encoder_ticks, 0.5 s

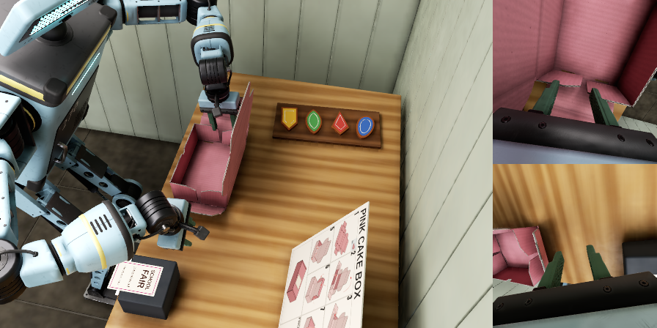R joints 109 66 -90 112 94 -64 43, 484 -265 99, 14 37 -92, 4 -93 -36, 40. L joints 107 35 -88 109 76 -87 -16, 482 128 83, 11 -1 -99, -99 0 -11, 52. Torso joints 410. Base. Camera 759 -855 1118, -13 63 -77, 98 20 -1
3285,2795,1024,3324,3119,1323,2542,40,3266,2445,1046,3292,2910,1057,1868,52,410,0,0,2048

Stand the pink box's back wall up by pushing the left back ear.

3278,2796,1025,3323,3119,1333,2537,40,3254,2441,1035,3281,2906,1062,1863,55,410,0,0,2048
